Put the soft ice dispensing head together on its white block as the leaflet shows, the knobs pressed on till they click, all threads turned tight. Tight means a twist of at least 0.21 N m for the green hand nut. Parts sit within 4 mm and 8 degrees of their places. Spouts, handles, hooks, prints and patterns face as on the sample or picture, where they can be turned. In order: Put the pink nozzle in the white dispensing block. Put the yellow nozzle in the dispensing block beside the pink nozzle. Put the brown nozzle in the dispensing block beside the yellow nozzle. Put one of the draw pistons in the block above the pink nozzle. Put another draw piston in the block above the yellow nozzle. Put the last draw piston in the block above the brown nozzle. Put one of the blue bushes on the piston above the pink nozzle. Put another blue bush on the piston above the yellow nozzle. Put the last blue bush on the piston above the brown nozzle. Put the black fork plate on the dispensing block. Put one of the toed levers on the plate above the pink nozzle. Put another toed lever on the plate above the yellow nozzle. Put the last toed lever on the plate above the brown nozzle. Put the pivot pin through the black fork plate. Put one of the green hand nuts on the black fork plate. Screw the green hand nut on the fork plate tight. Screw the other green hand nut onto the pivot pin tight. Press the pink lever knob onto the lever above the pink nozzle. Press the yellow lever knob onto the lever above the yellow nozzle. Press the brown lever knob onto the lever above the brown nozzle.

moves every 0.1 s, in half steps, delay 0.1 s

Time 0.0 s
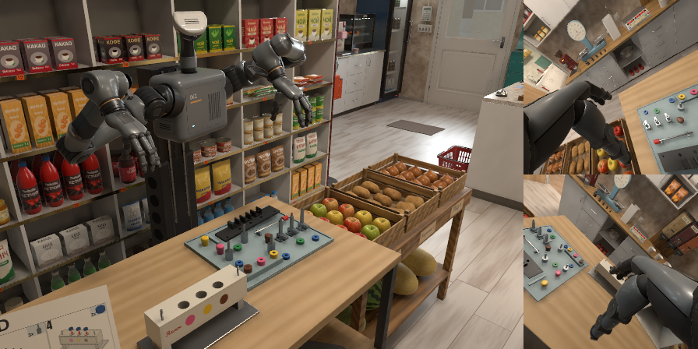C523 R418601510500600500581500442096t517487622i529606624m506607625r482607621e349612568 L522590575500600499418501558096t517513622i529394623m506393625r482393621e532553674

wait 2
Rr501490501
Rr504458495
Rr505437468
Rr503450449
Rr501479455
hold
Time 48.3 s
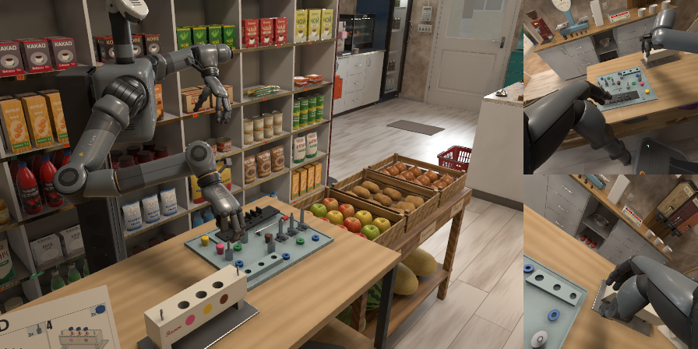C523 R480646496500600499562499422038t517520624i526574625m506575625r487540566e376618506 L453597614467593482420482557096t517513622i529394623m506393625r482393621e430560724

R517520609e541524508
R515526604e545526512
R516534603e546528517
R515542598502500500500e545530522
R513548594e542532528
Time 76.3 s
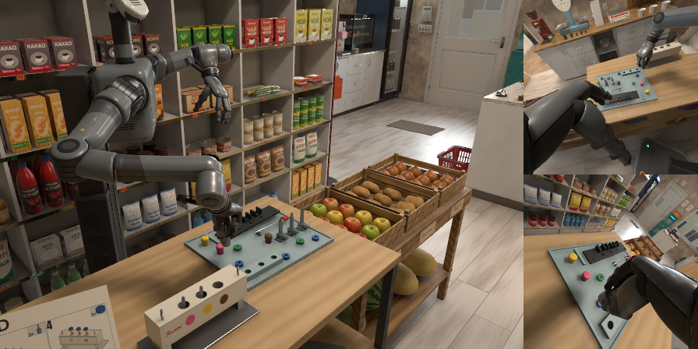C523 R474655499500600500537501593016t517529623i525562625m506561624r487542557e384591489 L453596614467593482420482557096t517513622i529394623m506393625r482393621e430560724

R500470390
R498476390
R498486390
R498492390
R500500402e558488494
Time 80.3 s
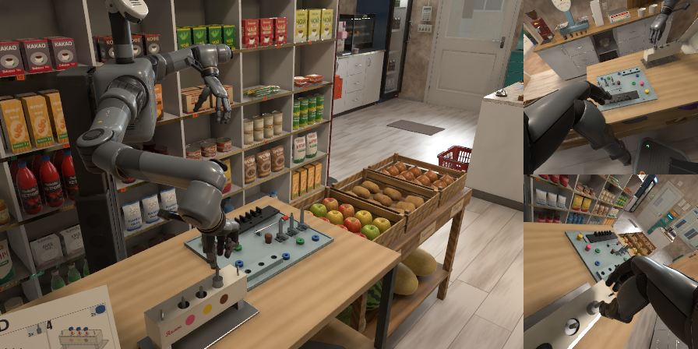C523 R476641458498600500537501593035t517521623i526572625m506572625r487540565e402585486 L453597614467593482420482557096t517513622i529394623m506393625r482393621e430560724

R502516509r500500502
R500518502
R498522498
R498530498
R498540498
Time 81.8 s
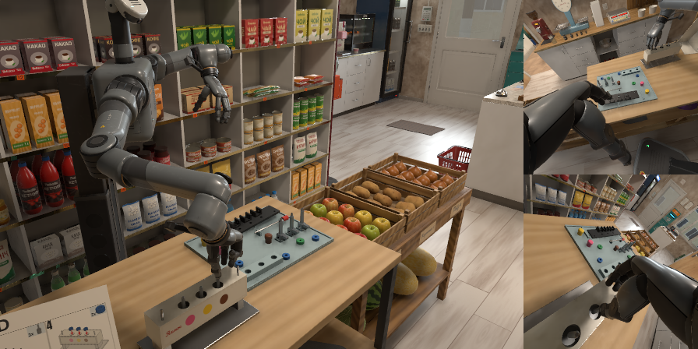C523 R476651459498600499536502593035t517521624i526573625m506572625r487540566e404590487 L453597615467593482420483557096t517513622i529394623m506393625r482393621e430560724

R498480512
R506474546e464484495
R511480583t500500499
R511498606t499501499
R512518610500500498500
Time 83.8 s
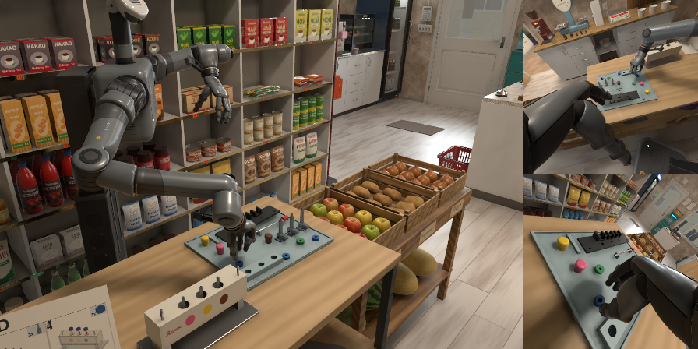C523 R483674508499600500536501593035t517521624i526573625m506573625r487540566e395600491 L453597614467593482420482557096t517513622i529394623m506393625r482393621e430560724

R500534500
R498530500
R500520502t500503500i500496500m500497500
R500512502t500505500i499494500m500494500
Ri499494500
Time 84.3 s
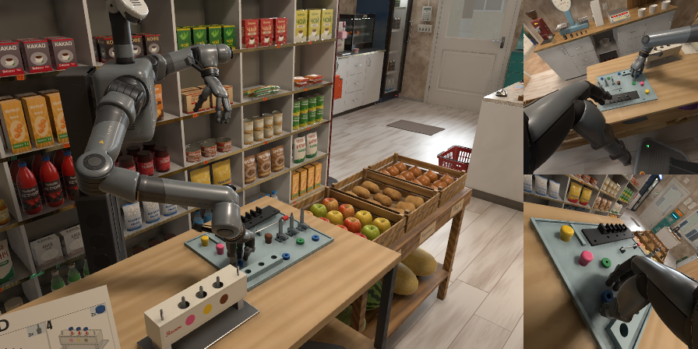C523 R483682508500600499536501593032t517522624i526570625m506571625r487540566e395603492 L453597614467593482420482557096t517513622i529394623m506393625r482393621e430560724

Rt500504500i499494500m500494500
R500502498t500504500i499494500m500494500
Rt500504500i499493500m500494500
Rt500504500i499493500m500494500
Rt500501500i500496499m500498499
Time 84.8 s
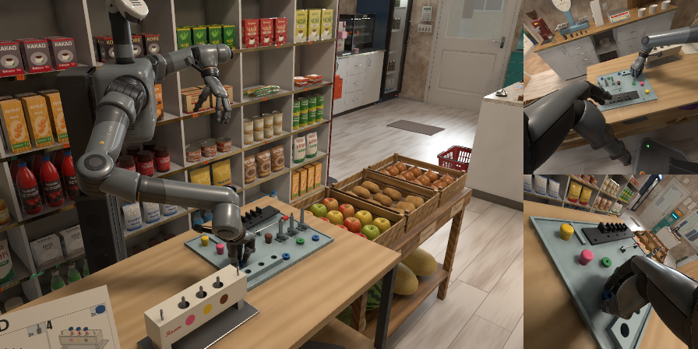C523 R483682508500600499536501593019t517527624i525562626m506563625r487540566e396603492 L453597614467593482420482557096t517513622i529394623m506393625r482393621e430560724

Rt501506498i500497498m500498498
R498500498t501511497i500496498m500496498r500500497
R498480498500502500500t501514496i500494498m500495498
R497456495500506500500t501511497i500495498r500500497
R491432480500518500500t501508498i500495499m500496498r500500497
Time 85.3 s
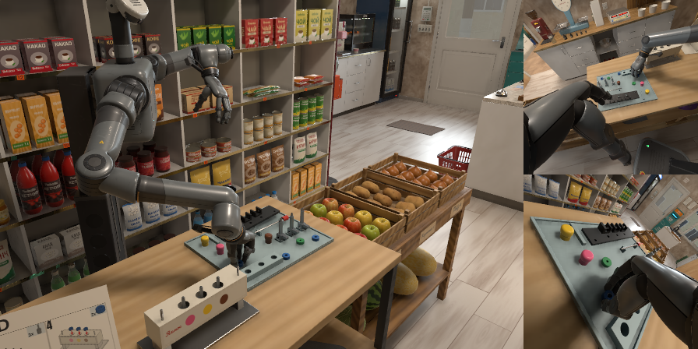C523 R483677507500600499538501592016t517529623i525561625m506562625r487540564e394601491 L453597614467593482420482557096t517513622i529394623m506393625r482393621e430560724

R484422465500528500500r500500497
R479424447500532500500m500495498r500500497e449456491
R474430432500534500500t501510498r500500497
R472442422500536502500t501511497i500494498m500494498
R469452415500536502500t501512497r500501498
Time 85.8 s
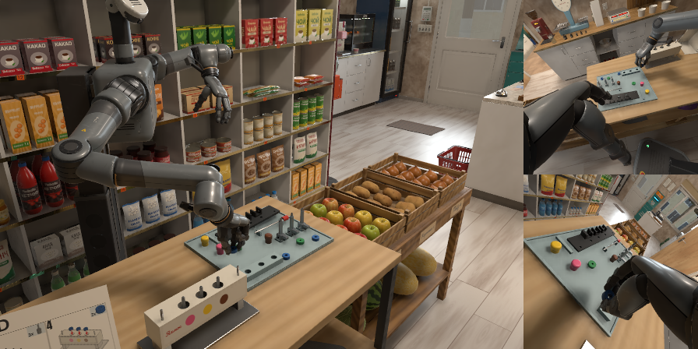C523 R478660494500600498561501579017t517529623i525561625m506562624r487540559e380591490 L453597614467593482420482557096t517513622i529394623m506393625r482393621e430560724

R468458411500536500500
R466466408500536500500r500501499
R466472408500536500500r500501499e468486506
R466476406498536500500e478504508
R465480404498534500500t501508498i500496498m500496498r500501499e484518511
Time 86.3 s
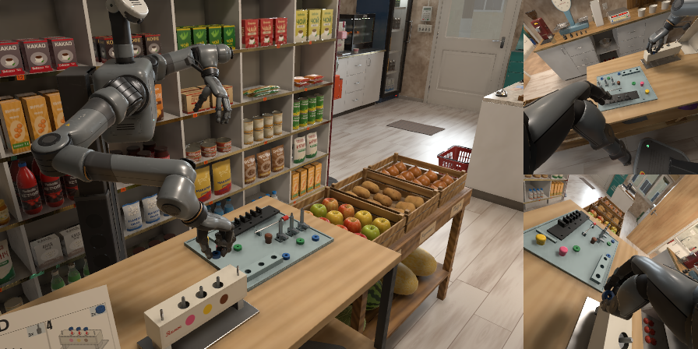C523 R469650470500600499584501554016t517529623i525561625m506562625r487542557e370590492 L453597614467593482420482557096t517513622i529394623m506393625r482393621e430560724

R465486404500534500500t501509498r500501499e490514508
R466490406500534500500t501508499i500496499
R466494408498534502500t501508498m500496499
R470500421498530500500
R475506435498524500500t501510498i500495499
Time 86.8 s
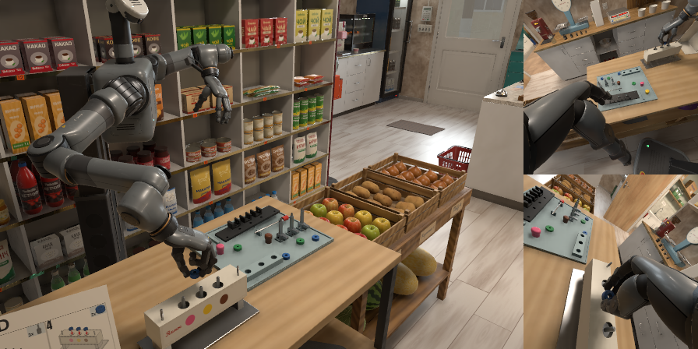C523 R459647445499600498597501525017t517529623i525561625m506562625r486543556e369592493 L453597614467593482420482557096t517513622i529394623m506393625r482393621e430560724

R484512454500516500500t501508498
R491514472500508500500
R496510487
hold
R498500502498500502500
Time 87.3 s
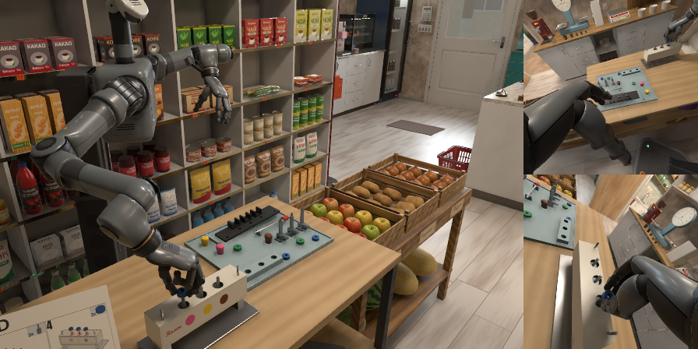C523 R456649436499600499599501515017t517528623i525561625m506562625r486543556e371593493 L453597614467593482420482557096t517513622i529394623m506393625r482393621e430560724

hold
hold
R502500500
R502500498500500498500
R504498499
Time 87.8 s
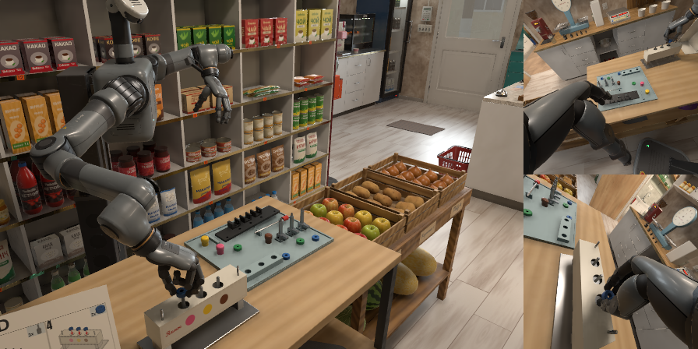C523 R455649436499600498599501515017t517528623i525561625m506562625r486543556e371593493 L453597614467593482420482557096t517513622i529394623m506393625r482393621e430560724

R502500500
hold
R500506500
R500510500
R500512500
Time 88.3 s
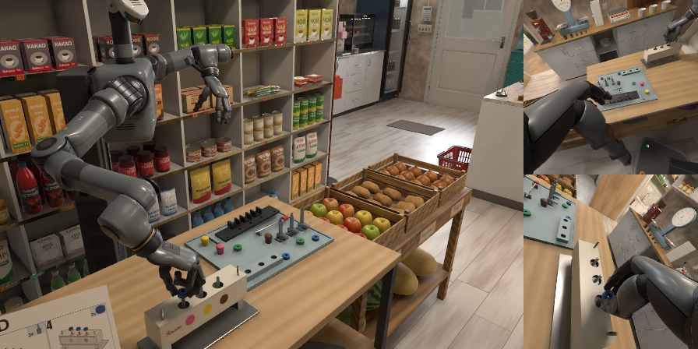C523 R456650436500600498599501515017t517528623i525561625m506562625r486543556e371593493 L453597614467593482420482557096t517513622i529394623m506393625r482393621e430560724

R500510500
R500510500
R498512500
R498512500
R500512502
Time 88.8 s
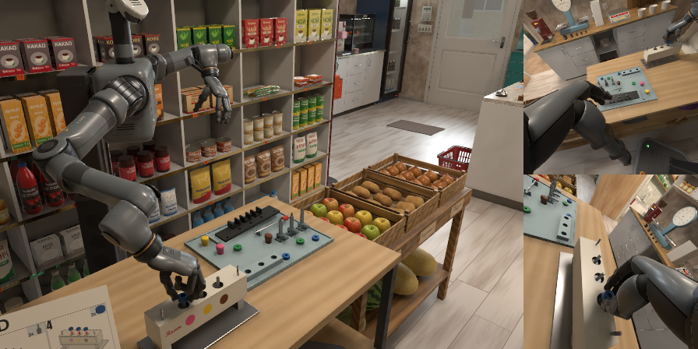C523 R456653435500600498599501515017t517528623i525561625m506562625r486543556e372595493 L453597614467593482420482557096t517513622i529394623m506393625r482393621e430560724

R500510502
R500510500e502498498
Re503496496
hold
hold
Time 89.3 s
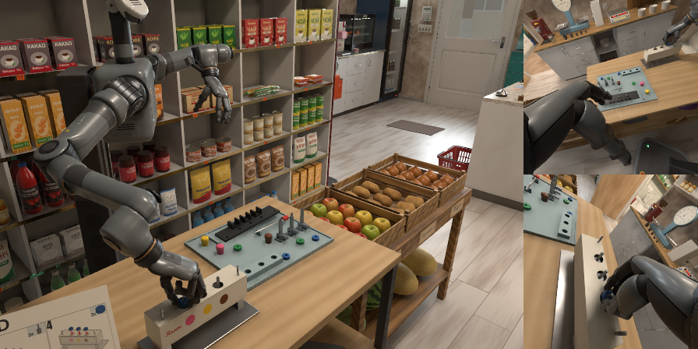C523 R456656435499600498599501515017t517528623i525561625m506562625r486543556e372595493 L453597614467593482420482557096t517513622i529394623m506393625r482393621e430560724

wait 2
Rt501506499i500497499m500497499
Rt500502500i500499500m500499500
Rt500499500i500501500m500501500
Rt500499500i500501500m500501500
Rt500498500i500502500m500502500
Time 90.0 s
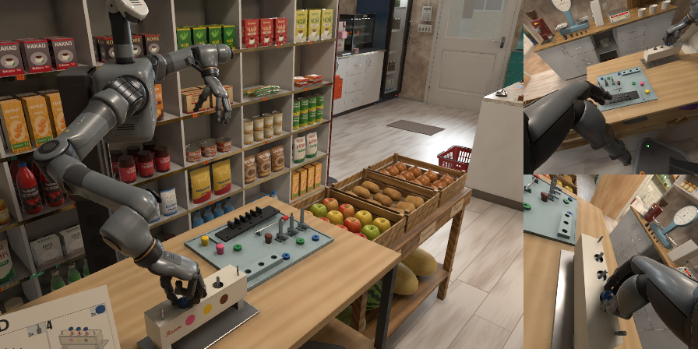C523 R456655435499600498599501515019t516527624i525562625m506563625r486543556e372595493 L453597614467593482420482557096t517513622i529394623m506393625r482393621e430560724

Rt500498500i500503500m500503500
Rt500495500i501507500m500507500r500499502
Ri501508500r500499505
Rt500498500r500497506
Rr500498506
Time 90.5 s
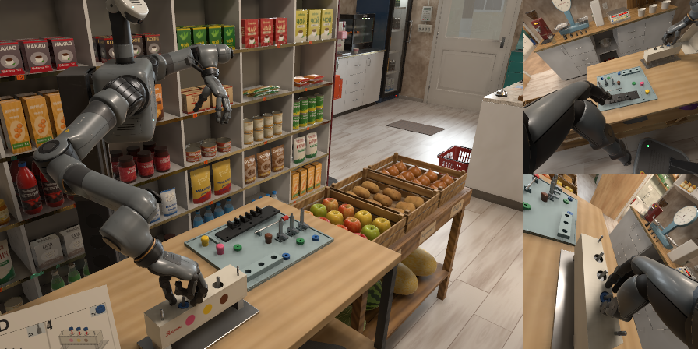C523 R456655435500600498599501515032t516522624i526570625m506570625r487542560e372595493 L453597614467593482420482557096t517513622i529394623m506393625r482393621e430560724

Rr500499505
Rr500500504
R500496502
R501478504
R506458509
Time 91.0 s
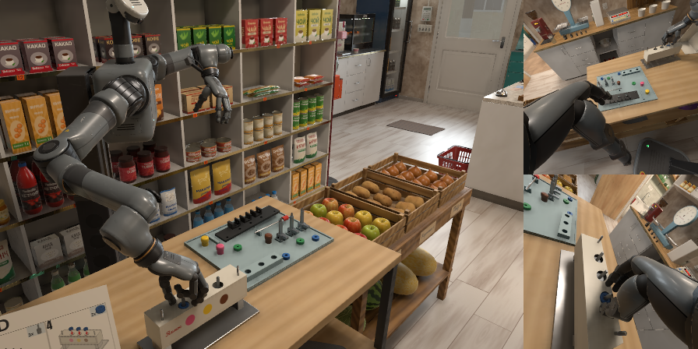C523 R456654436499600498599501515033t516522624i526572625m506571625r487540566e372594493 L453597614467593482420482557096t517513622i529394623m506393625r482393621e430560724

R526450533502494500500
R546456559502490500500t500499500i500501500m500502500
R562466574500488500500
R567478579500486500500e512486492
R566488581500486500500m500500499
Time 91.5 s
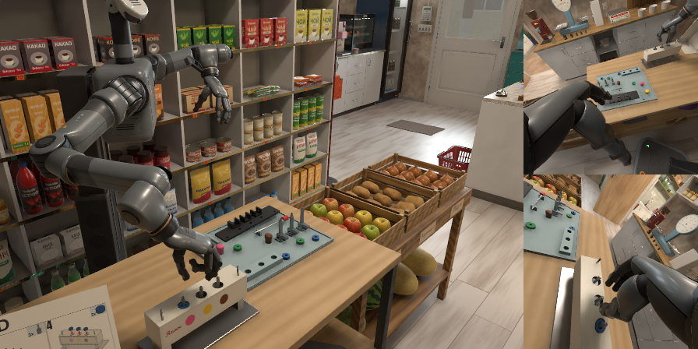C523 R467644449500600498598501522034t516522624i526572625m506573625r487540566e372590492 L453597614467593482420482557096t517513622i529394623m506393625r482393621e430560724

R566494583502486500500i500500499
R566496583502488500500
R566498583500488500500
R566502583500486498500e539494489
R568504584500486498500e545490488
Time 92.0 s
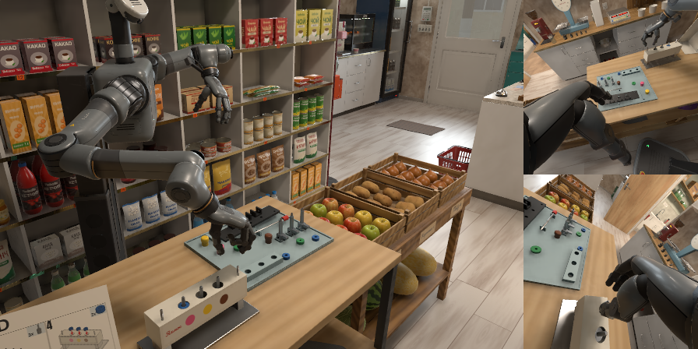C523 R485643471499600498594501534034t516521624i526572624m506572624r487540566e381589489 L453597614467593482420482557096t517513622i529394623m506393625r482393621e430560724

R568506582500488500500
R566508581502488500500
R566512581502486498500
R566512581500486498500
R566514581500488500500
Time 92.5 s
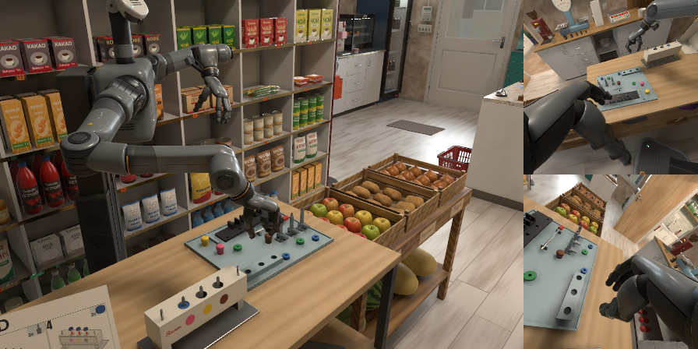C523 R504646493499600499589501546034t516521624i526572624m506572624r487540566e397587486 L453597614467593482420482557096t517513622i529394623m506393625r482393621e430560724

R566516581500488498500
R566518581500486498500
R566522581500486498500
R566526581502488498500
R564528581502488498500
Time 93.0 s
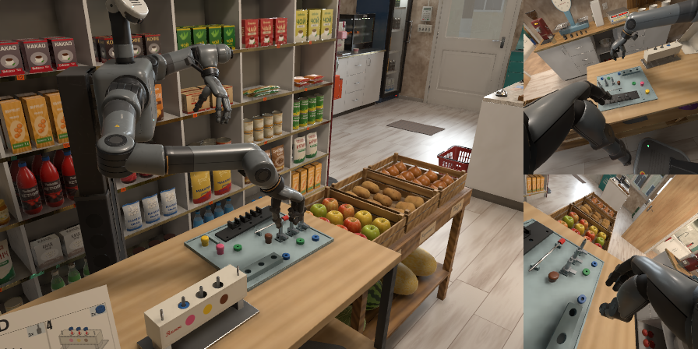C523 R522651515499600499583501556034t516521624i526572624m506572624r487540566e418593491 L453597614467593482420482557096t517513622i529394623m506393625r482393621e430560724

R563532581500486500500
R563536579500486500500
R562542574500488498500
R556550569500488498500
R543554555500488498500
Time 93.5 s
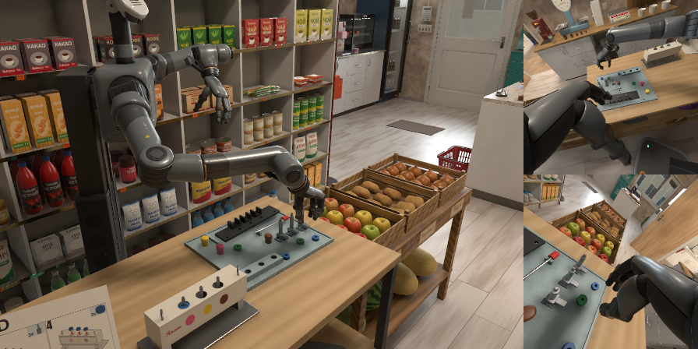C523 R539661536499600499575501566034t516521624i526572624m506572624r487540566e438604505 L453597614467593482420482557096t517513622i529394623m506393625r482393621e430560724

R531552540500492498500
R518544522500496498500
R506534509
R502520502500498500500
hold
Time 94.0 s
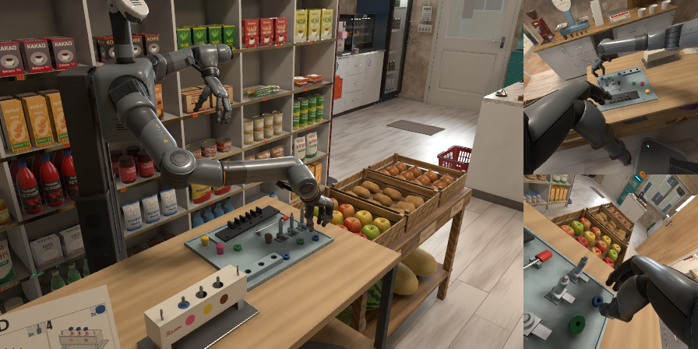C523 R545673543499600500571501570034t516521624i526572624m506572624r487540566e444608513 L453597614467593482420482557096t517513622i529394623m506393625r482393621e430560724

hold
hold
R498510500
R496522501500502498500
R496532501
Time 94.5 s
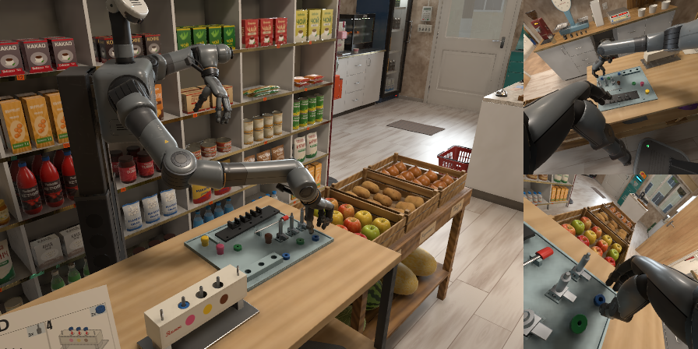C523 R545676543500600500571500570034t516521624i526572624m506572624r487540566e444609513 L453597614467593482420482557096t517513622i529394623m506393625r482393621e430560724

R498534500
R500528500
R500520502t501503500i500498500m500498500
R500512500t501506500i500496500m500496500
R500506500m500496500
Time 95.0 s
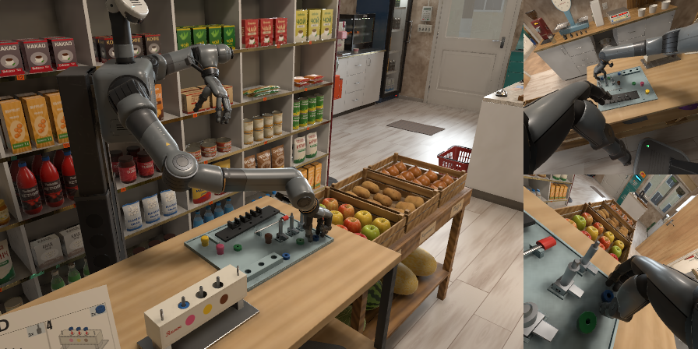C523 R545682543500600500572500570030t517524624i526570624m506570624r487540566e444612516 L453597614467593482420482557096t517513622i529394623m506393625r482393621e430560724

Rt500505500i500496500m500496500
Rt500504500i500496500m500496500
Rt500504500i500496500m500496500
Rt500505499i500496500m500496500
Rt500505499i500496500m500495500
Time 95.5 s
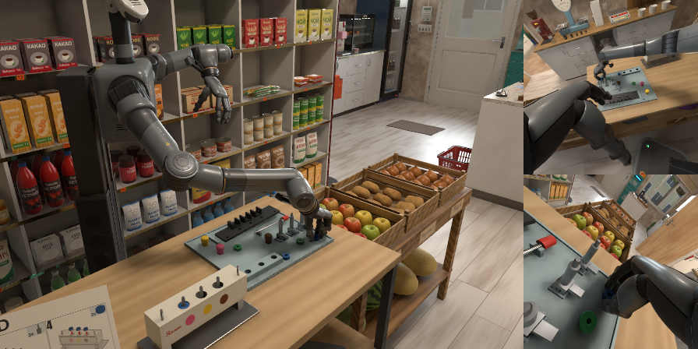C523 R545682543500600500572500570018t517529624i525564625m506564625r487540566e444612516 L453597614467593482420482557096t517513622i529394623m506393625r482393621e430560724

Rt500501499i500501500m500499500
Rt500505499i500499500m500498499r500500499
R500502500t501510497i500497499m500497498r500500497
Rt501513497i500495499m500495498
Rr500500497
Rr500500497
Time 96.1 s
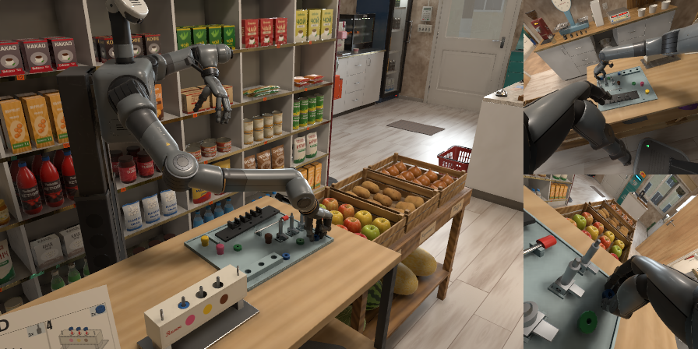C523 R545682543500600500572500570017t517531623i525564625m506564624r487540564e444612516 L453597614467593482420482557096t517513622i529394623m506393625r482393621e430560724

Rt501509498r500500497
Rt501511497m500494498r500500497
R500498500r500500497
R498478498t501510497m500495498
R495452493t501508498i500496499r500501498
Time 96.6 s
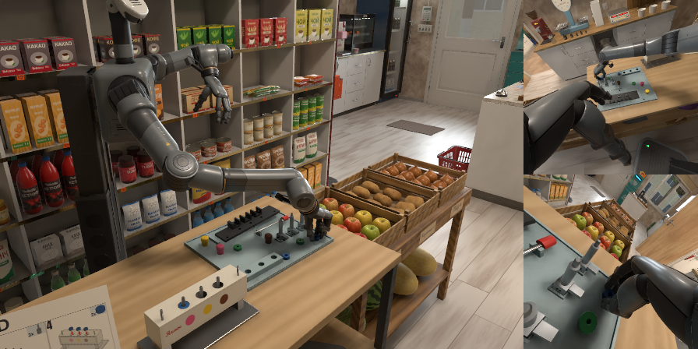C523 R545682543500600500572500570017t517531623i525564625m506564624r487540559e444611515 L453597614467593482420482557096t517513622i529394623m506393625r482393621e430560724

R485428481t500507498i500497499m500496498
R472418466r500501499
R458420450r500501499e458458439
R450426438t501509498i500496499m500495499r500501499
R444438429t501510497m500494498r500502499
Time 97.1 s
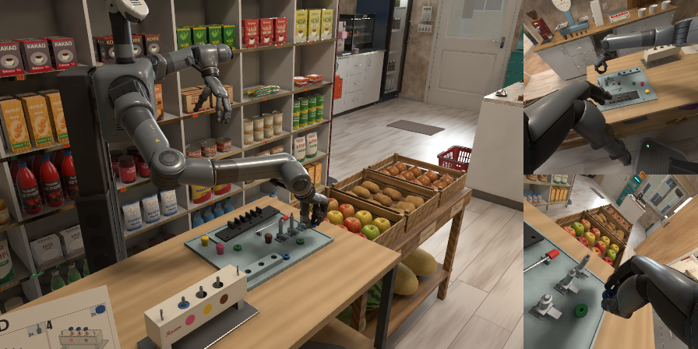C523 R538663535500600499572500570017t517531623i525564624m506564624r487542557e434602501 L453597614467593482420482557096t517513622i529394623m506393625r482393621e430560724

R438448426t501511497i500495499
R437456423
R436460419
R434468417
R434472415
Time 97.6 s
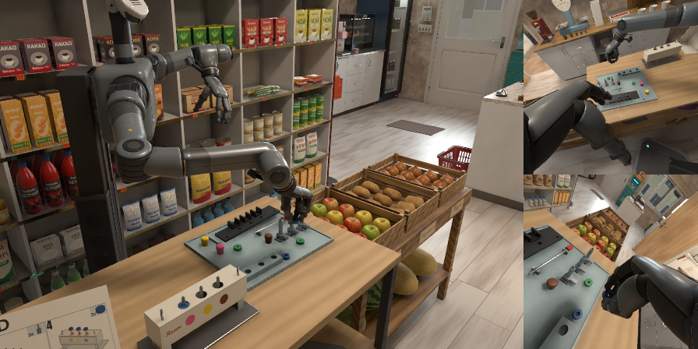C523 R521649515501600500572500570017t517531623i525564625m506564624r486543556e416590489 L453597614467593482420482557096t517513622i529394623m506393625r482393621e430560724

R434476415
R432480414
R432484414
R431486412
R431488410e452496497
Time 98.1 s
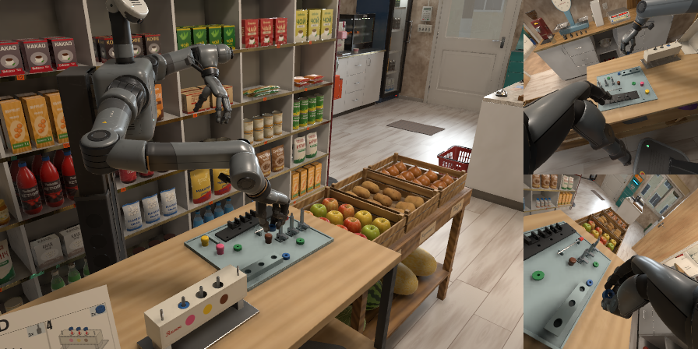C523 R501643490501600500572500570017t517531623i525564625m506564624r486543556e399586486 L453597614467593482420482557096t517513622i529394623m506393625r482393621e430560724

R431492412e460498499
R431496412e463502501
R431500412e469506502
R431502412e473506503
R431504412e479502502
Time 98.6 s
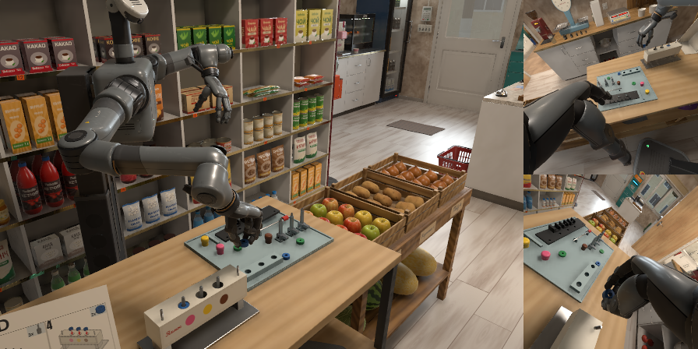C523 R483642467500600500572500570017t517531623i525564625m506564624r486543556e389587487 L453597614467593482420482557096t517513622i529394623m506393625r482393621e430560724

R432508414e490500500
R436514419e500500498
R444520429
R456522443500500500500t502508498i500496499
R470524462t502507498m500495498
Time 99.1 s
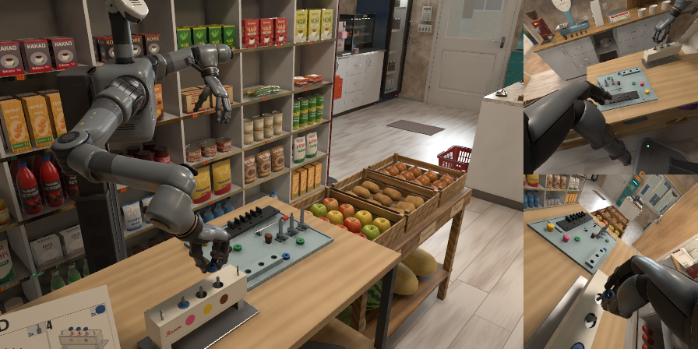C523 R467645448500600500572500570017t517531623i525564625m506564624r486543556e388588487 L453597614467593482420482557096t517513622i529394623m506393625r482393621e430560724

R484524479t501507499i500497499
R494516491m500496499
hold
hold
hold
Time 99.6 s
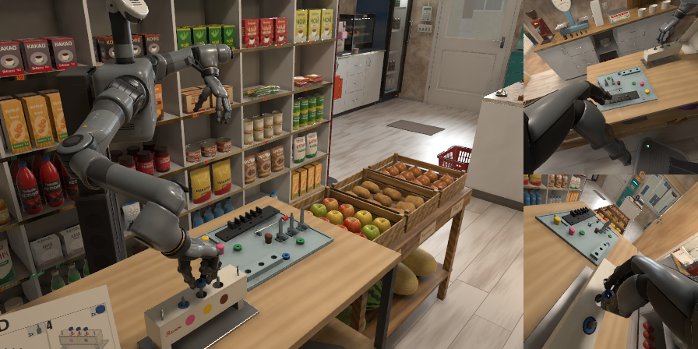C523 R464649444500600500572500570017t517530624i525564624m506564624r486543556e390589487 L453597614467593482420482557096t517513622i529394623m506393625r482393621e430560724

hold
R500500502498500502500
R500502502
R500506502
R500510500
